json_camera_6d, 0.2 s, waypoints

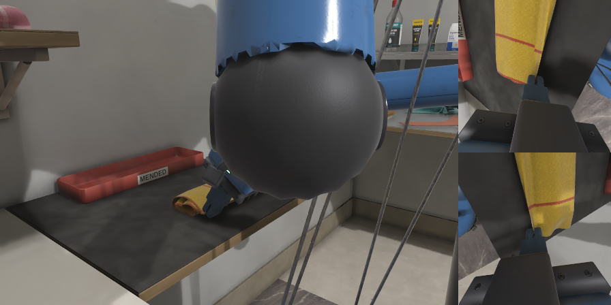R 132 50 833, -40 72 57, -64 -66 39, 2. L -29 100 657, -40 72 57, 64 66 -39, 2. Base. Camera 293, -2 -96 -26
{"right": {"position": [0.132, 0.050, 0.833], "rotation": [-0.656, 0.209, -0.726, -0.643, -0.659, 0.391], "gripper": 0.002}, "left": {"position": [-0.029, 0.100, 0.657], "rotation": [0.658, -0.211, 0.723, 0.641, 0.662, -0.390], "gripper": 0.002}, "base": [0.000, 0.000, 0.000]}

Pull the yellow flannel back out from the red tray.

{"right": {"position": [0.132, 0.050, 0.833], "rotation": [-0.657, 0.211, -0.724, -0.643, -0.658, 0.392], "gripper": 0.024}, "left": {"position": [-0.029, 0.100, 0.657], "rotation": [0.657, -0.208, 0.724, 0.640, 0.661, -0.390], "gripper": 0.024}, "base": [0.000, 0.000, 0.000]}
